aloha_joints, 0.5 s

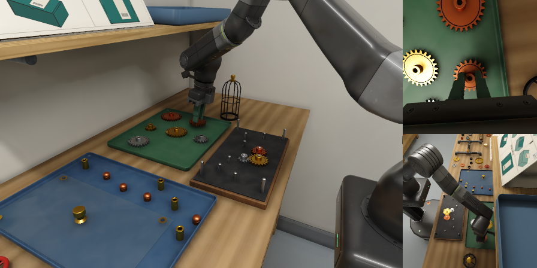R joints 24 66 55 3 51 -18, 661 -332 35, 14 -1 -99, -13 -99 0, 18. Torso joints 465. Camera 263 483 428, 38 -81 -45, -90 -44 4
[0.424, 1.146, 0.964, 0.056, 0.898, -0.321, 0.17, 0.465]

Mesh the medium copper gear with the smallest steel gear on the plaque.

[0.392, 0.971, 1.180, 0.063, 0.855, -0.360, 0.00, 0.465]
